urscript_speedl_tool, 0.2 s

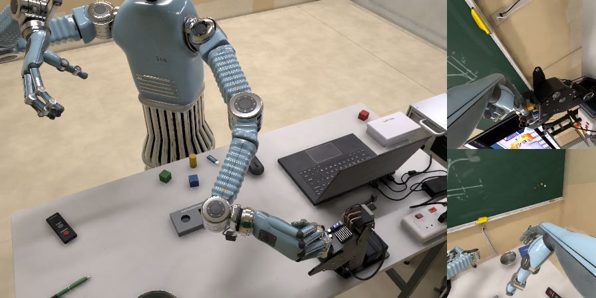R -360 486 732, 73 68 -8, -17 7 -98, 108, tips 16 23 126, 25 155 127, 7 155 127, -11 156 122, -28 156 103. L 222 719 497, 80 14 58, -59 2 81, 0, tips 17 -78 127, 18 -94 127, 7 -74 70, -9 -65 57, -21 -58 55. Camera 940, 0 68 74, 100 0 0

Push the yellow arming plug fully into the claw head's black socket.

speedl(in_tool([0.001, -0.002, -0.001, 0.00, 0.00, 0.00]), a=5) # right
rq_move(0) # right
set_thumb([0.000, 0.000, 0.000]) # right
set_index([0.000, 0.000, 0.000]) # right
set_middle([0.000, 0.000, 0.000]) # right
set_ring([0.000, 0.000, 0.000]) # right
set_little([0.000, 0.000, 0.000]) # right
speedl(in_tool([0.010, -0.001, 0.008, 0.00, 0.00, 0.00]), a=5) # left
rq_move(255) # left
set_thumb([0.000, 0.000, 0.000]) # left
set_index([0.000, 0.000, 0.000]) # left
set_middle([0.000, 0.000, 0.000]) # left
set_ring([0.000, 0.000, 0.000]) # left
set_little([0.000, 0.000, 0.000]) # left
